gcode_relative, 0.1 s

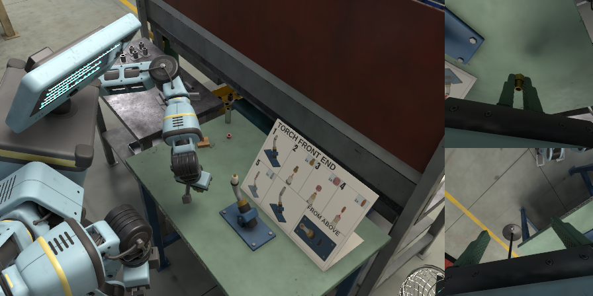R 278 -414 285, 0 0 -100, 0 100 0, 110. L 448 10 84, 19 32 -93, -86 51 0, 15. Base. Camera 380 -843 1090, 13 71 -69, 99 -17 0

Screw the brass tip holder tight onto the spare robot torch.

T2 G91 G1 X-3.5 Y-0.4 Z8.9 A0.0 B0.0 C8.1 S0.0
